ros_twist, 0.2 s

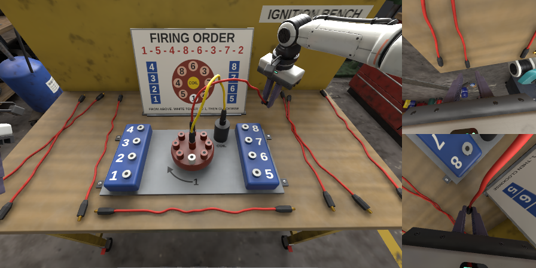R 648 -256 81, 14 -8 -99, 78 62 6, 16. L 304 533 83, -64 2 -76, -3 -100 0, 38. Base. Head 0 50. Camera 147 0 488, 64 0 -77, 0 -100 0

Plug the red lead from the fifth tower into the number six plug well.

right_twist: {linear: {x: -0.172, y: 0.075, z: 0.122}, angular: {x: 0.88, y: 0.35, z: -0.70}}
right_gripper: {position: 0.000}
left_twist: {linear: {x: 0.000, y: 0.000, z: 0.000}, angular: {x: 0.00, y: 0.00, z: 0.00}}
left_gripper: {position: 0.038}
cmd_vel: {linear: {x: 0.000, y: 0.000}, angular: {z: 0.00}}
head: {pan: 0.00, tilt: 0.00}
